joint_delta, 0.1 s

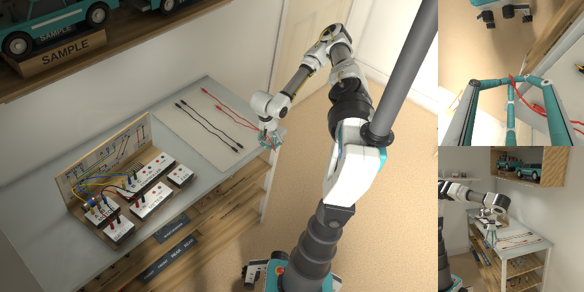R joints 51 88 -93 140 63 -82 93, 215 -413 822, -27 -16 -95, 80 -59 -13, 6, tips 0 -6 198, 11 5 199, -9 5 199. Torso joints 415. Base. Camera 284 821 2107, 9 -67 -73, -98 -19 4

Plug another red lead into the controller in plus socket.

R556562569506611486355494t500505498i488493495m510496497 B500500500
